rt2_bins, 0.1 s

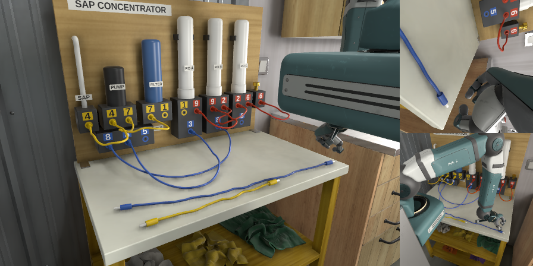R 371 -360 55, -11 -55 -83, 98 -18 -2, 8, tips 18 30 106, 18 63 108, 7 44 74. Camera -136 478 404, 82 -48 -32, -51 -86 1

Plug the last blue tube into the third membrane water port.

0 127 128 128 128 128 128 234 128 128 128 128 128 128 128 128 128
